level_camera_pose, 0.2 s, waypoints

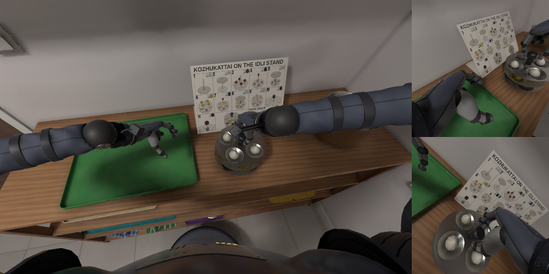R 131 477 337, 1 100 -1, -26 1 97, 36, tips 15 21 124, 24 72 126, 6 72 125, -10 41 59, -22 41 52. L -127 489 313, 49 86 -12, -25 0 -97, 76, tips 15 -1 124, 24 -92 125, 6 -92 125, -10 -40 66, -21 -39 60. Base. Head -3 55. Camera 642, 0 82 57, 100 0 0
R533619334501600499474501597036t500500500i500500500m500500500r500500500l500500500 L468622328549586488475500403076t500500500i500500500m500500500r500500500l500500500 B500500500 E500500

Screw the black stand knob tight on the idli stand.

R533619334500600500440500580036r500500503l500500504 L468623328549586488475500403076
